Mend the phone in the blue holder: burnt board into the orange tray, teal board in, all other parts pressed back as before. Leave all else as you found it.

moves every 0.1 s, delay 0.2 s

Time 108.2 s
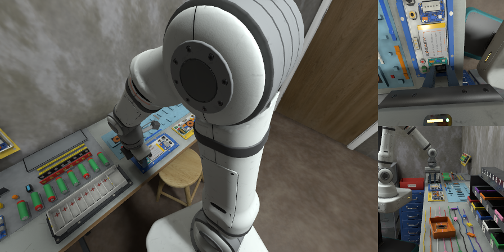C547 R456637329500600500571500430025e510516286

R500505500
R500502500
R500501500
R500500500
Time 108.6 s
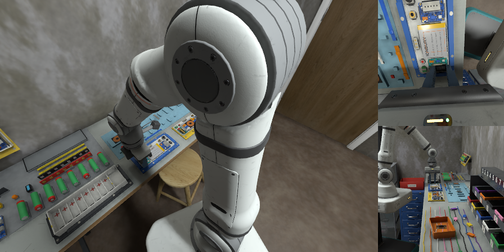C547 R457637328500600500571500430025e510516286

hold
hold
R500500500500500500510
R500500500500500500506
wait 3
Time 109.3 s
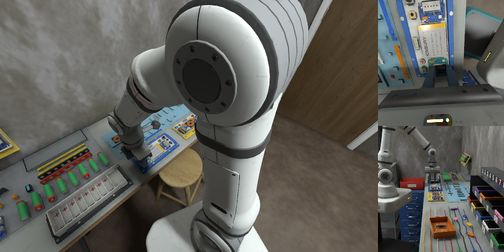C547 R457637328500600500571500430024e511516285

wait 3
R500495500500500500507
R499489501
R497487508
R494489517
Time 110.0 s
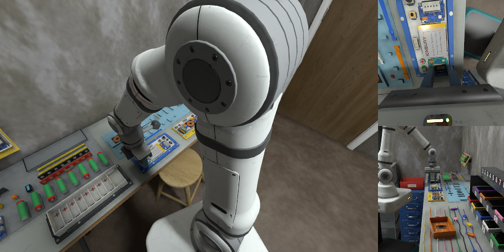C547 R457636328500600500571500430031e511516285

R490492529
R488494537
R486497542
R486500544
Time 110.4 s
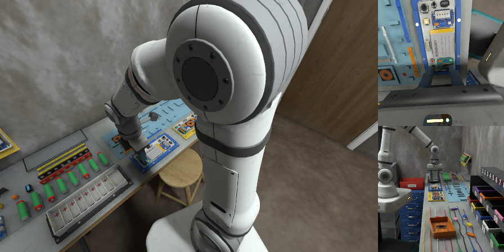C547 R454631335500600500571500430037e510517287

R485501545
R485501545
R485500544
R486501542
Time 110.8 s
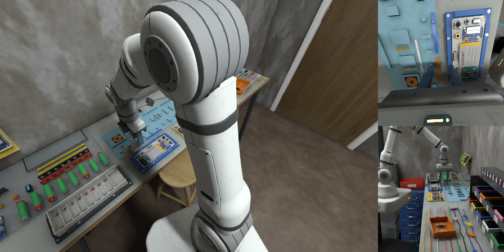C547 R448631353500600499571499430037e501520298

R488504536
R491506528
R494508518
R496510511
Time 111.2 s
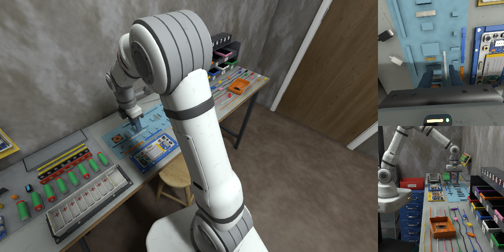C547 R442631371500600499571499430037e494526310

R498513505
R500515502
R501512500
R500507500
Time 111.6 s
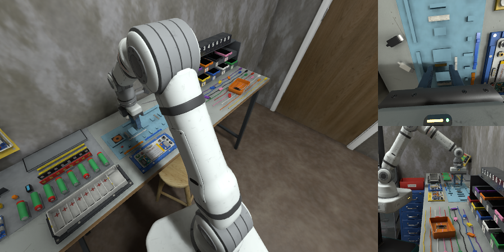C547 R440636377500600499571499430037e490529315

R500503499
hold
hold
R500500500500500500492
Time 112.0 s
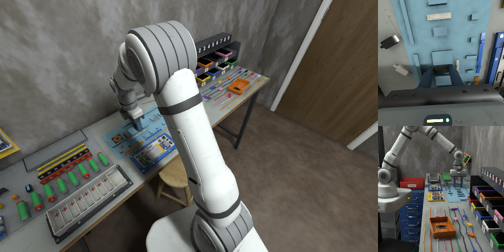C547 R441639377500600500571500430038e489530317

hold
hold
R500500500500500500492
hold
R500500500500500500492
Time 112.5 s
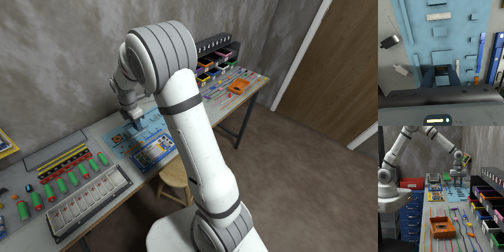C547 R441639377500600500571500430031e489530316

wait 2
R500492500
R501484498
R503481491
R505484483
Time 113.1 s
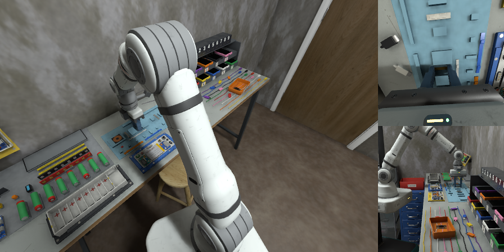C547 R441638377500600500571500430030e490530316

R509488472
R513492463
R515496458
R515498456
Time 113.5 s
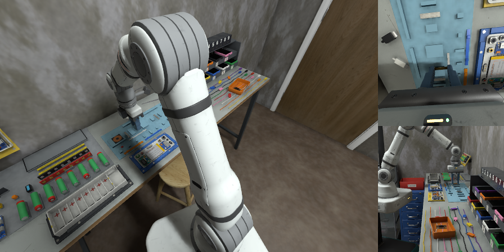C547 R443632370500600500571500430030e494525309

R515499455
R515499455
R515500456
R514501458
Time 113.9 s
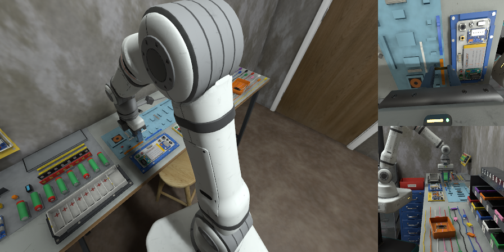C547 R449630351500600500571500430030e502519297

R512503464
R510505472
R507507482
R504508489
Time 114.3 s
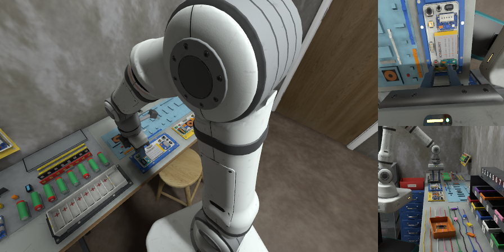C547 R455631334500600500571500430030e511516286

R501507495
R500504498
R500502500
hold
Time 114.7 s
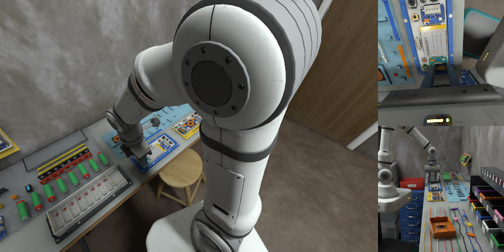C547 R457634328500600500571500430030e512516284

hold
hold
R500503500
R500506500
R500508500
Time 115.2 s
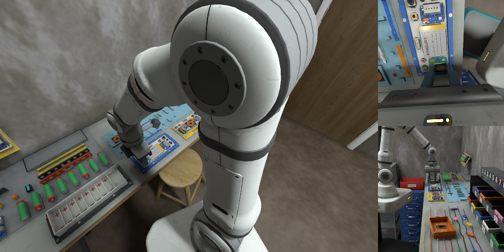C547 R457635328500600500571500430030e512516284

R500509500
R500511500
R500515500
R500516500
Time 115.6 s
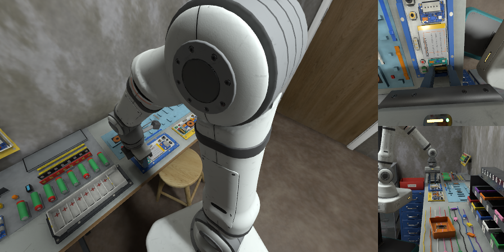C547 R457637329500600500571500430030e510516286

R500515500
R500510500
R500505500
R500502500
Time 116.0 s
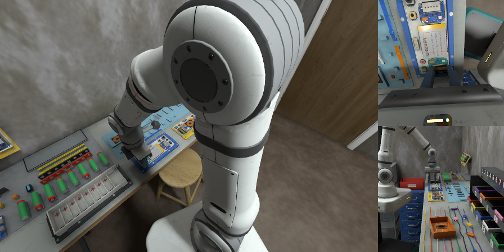C547 R457637329500600500571500430030e510516286

R500501500
R500500500
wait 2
R500500500500500500510
R500500500500500500506
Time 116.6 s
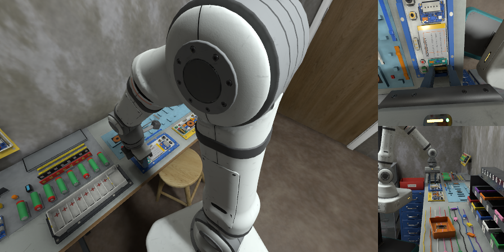C547 R457637328500600500571500430030e511516285

hold
hold
hold
hold
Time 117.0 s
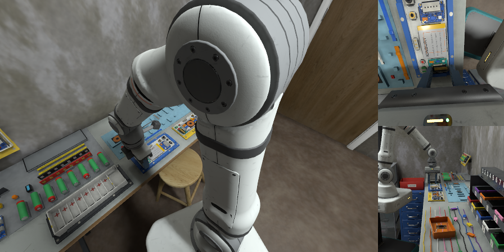C547 R457637328500600500571500430036e511516285

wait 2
R500495500
R500489500500498500500
R498487502501492500500
R494489504501485501500
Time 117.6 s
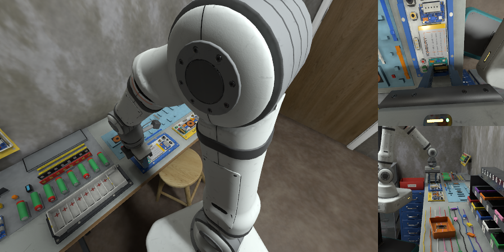C547 R457635328500600500572500430036e511516285

R490491507501481501500
R488494510502481501500
R487497511502481501500
R486499511502481502500
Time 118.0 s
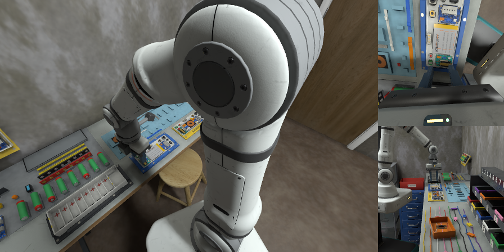C547 R454631331499600501585502447036e513516284

R486500511503481501500
R486500511503481501500
R486501511503480501500
R486500511503480501500
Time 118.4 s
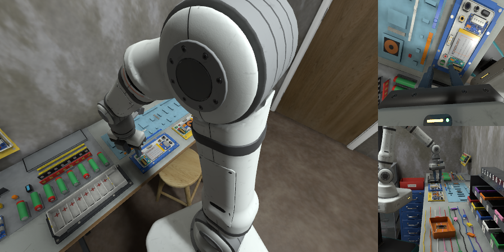C547 R448630335496600505596505473036e509517286

R486500511503481501500
R486500511503481500500
R486500511503481500500
R485500511503481500500
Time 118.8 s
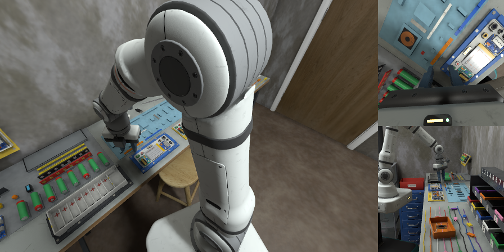C547 R442631340493600507600506502036e505518289

R486500511503481500500
R486500511503481500500
R486501511504481500500
R486501511504481500500
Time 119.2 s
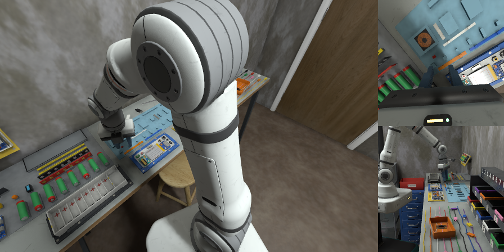C547 R436631345492599509595505530036e501519292

R489503509504481500500
R491505507504482500500
R494508504504482500500
R496511502504482499500
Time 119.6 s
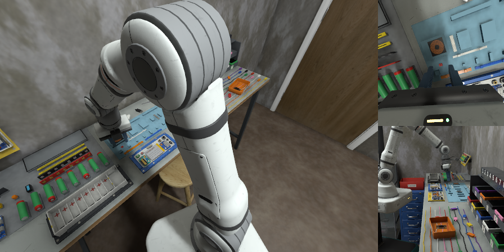C547 R431631349489599512583503556036e498520295

R499513501502489500500
R500513500501496500500
R501511500
R500507500
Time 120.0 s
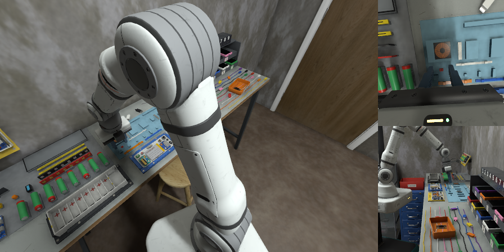C547 R429636350487598513570500571036e495521297

hold
hold
R500500500500500500492
hold
hold
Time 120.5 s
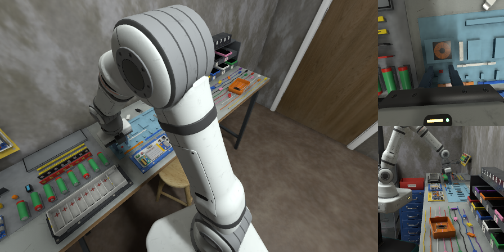C547 R429639350487598514570500572036e494522298

hold
R500500500500500500492
hold
R500500500500500500492
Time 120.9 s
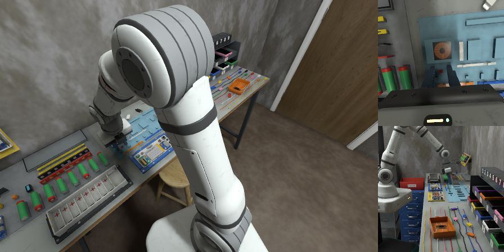C547 R429639350487598513570500572023e494522298

hold
R500500500500500500496
hold
R500500500500500500497
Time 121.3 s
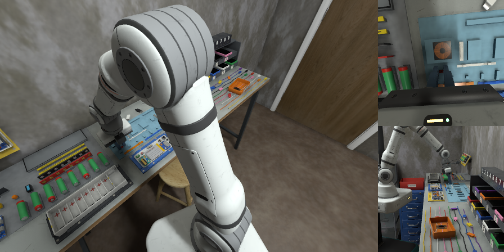C547 R429639350487598513570500572010e494522298

hold
R500500500500500500497
R500500500500500500497
R500500500500500500497
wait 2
R500492500
R501485499
R507482495
R514485491
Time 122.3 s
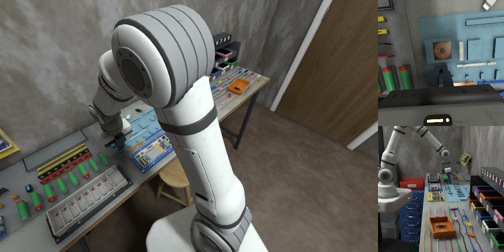C547 R429638350487598513570500572009e494522298

R522489485
R528492480
R532496477
R533499477
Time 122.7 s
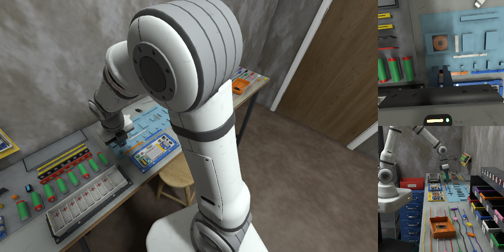C547 R435631346487598513570500572009e501519292

R528503481
R522505485
R514507490
R509507493
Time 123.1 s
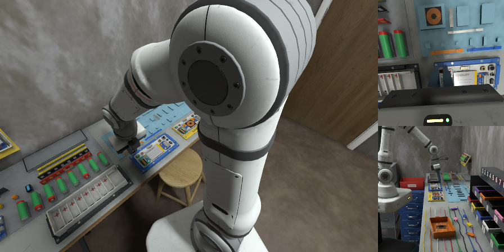C547 R448631337486598514570500572009e513516284

R504506497
R501504499
R500502500
R500501500
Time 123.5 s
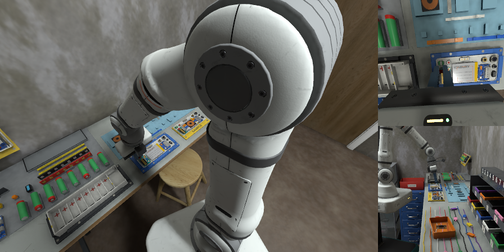C547 R452634334487598513570500572009e515516282

hold
hold
R500503500
R500506500
R500508501
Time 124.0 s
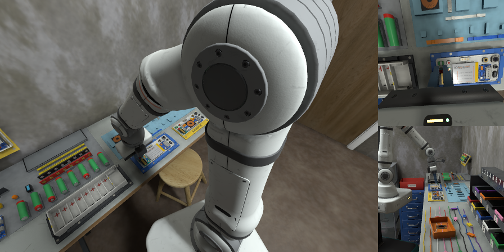C547 R452634334487598513570500572009e514516282

R500510500
R500512500
R500515500
R500516500
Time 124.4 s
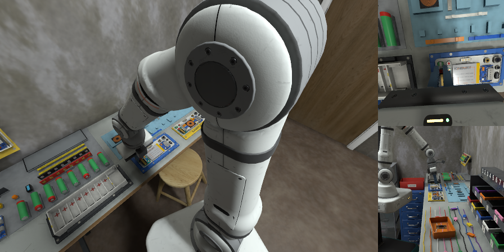C547 R452636334486598514570500572009e513516284

hold
R500510500
R500505500
R500503500
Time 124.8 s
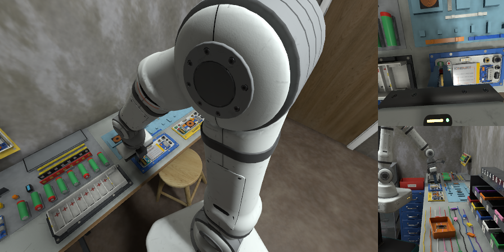C547 R452637334486598514570500572009e512516284

R500501500
hold
hold
R500501500500500500506
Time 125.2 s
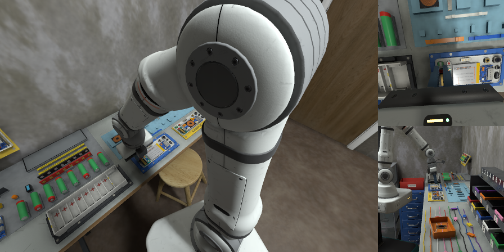C547 R452636334487598513570500572009e513516283

hold
hold
hold
hold
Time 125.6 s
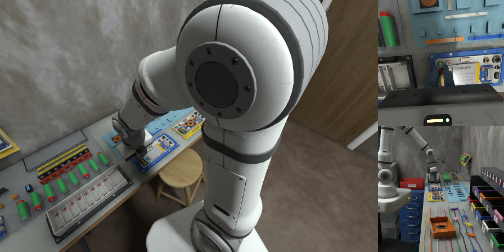C547 R452636334487598513570500572015e513516283

hold
R500495500500500500540
R499489501500500500540
R496487506498500498540
R493490512496500496540
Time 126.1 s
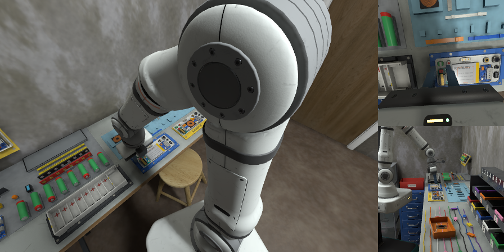C547 R453635334487598513570500572028e514516283

R488494520495500495540
R486496524496500496500
R486501523496500496500
R489505519496500495500
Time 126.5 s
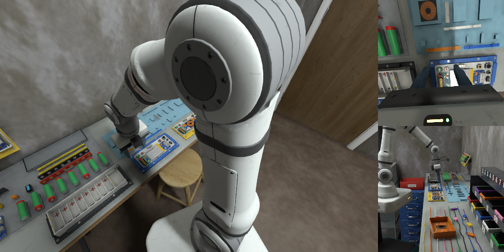C547 R449631340492599508570500572064e510516286

R492509513496500495500
R495511508496500496500
R498512503497500498500
R500512501
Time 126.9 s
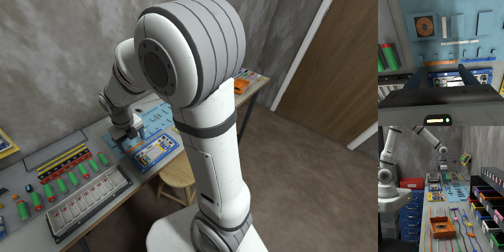C547 R444634347499600502570500572082e501519295

R501510499
R500507500
hold
hold
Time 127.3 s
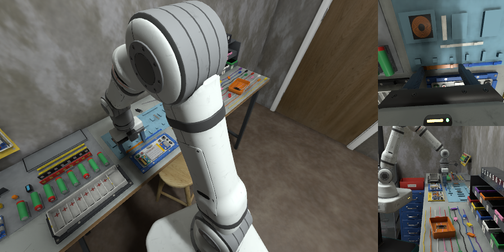C547 R444638348500600500570500572082e497521299

hold
R500500499500500500492
hold
R500501500500500500492
R500501500500500500492
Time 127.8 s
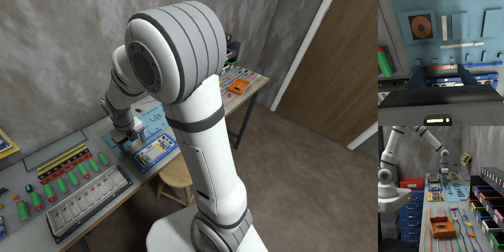C547 R444638348500600500570500572074e497521299

R500500500500500500492
R500500500500500500492
hold
hold
